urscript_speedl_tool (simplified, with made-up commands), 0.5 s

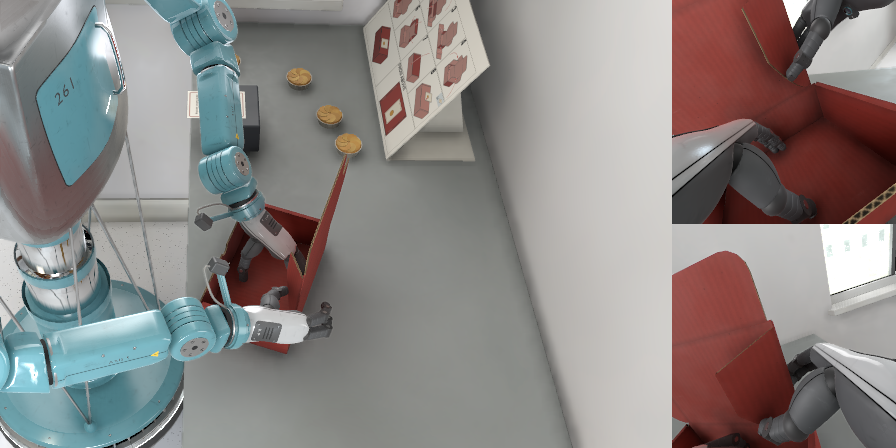R 64 1054 648, 37 53 76, 90 0 -43, 56, tips 15 9 124, 21 80 125, 4 80 125. L 7 1158 750, -6 96 -27, -96 2 29, 81, tips 19 -2 125, 21 -95 126, 7 -101 124. Base. Camera 1956, 9 79 61, 99 -11 0

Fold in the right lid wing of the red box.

right: speedl(in_tool([-0.011, -0.022, -0.021, 0.00, 0.00, 0.00]), a=5)
right: rq_move(119)
right: set_thumb([0.001, 0.009, 0.001])
right: set_index([0.000, 0.000, 0.000])
right: set_middle([0.000, 0.000, 0.000])
left: speedl(in_tool([0.000, 0.000, 0.000, 0.00, 0.00, 0.00]), a=5)
left: rq_move(33)
left: set_thumb([0.000, 0.000, 0.000])
left: set_index([0.000, 0.000, 0.000])
left: set_middle([0.000, 0.000, 0.000])
set_base([0.000, 0.000, 0.000])
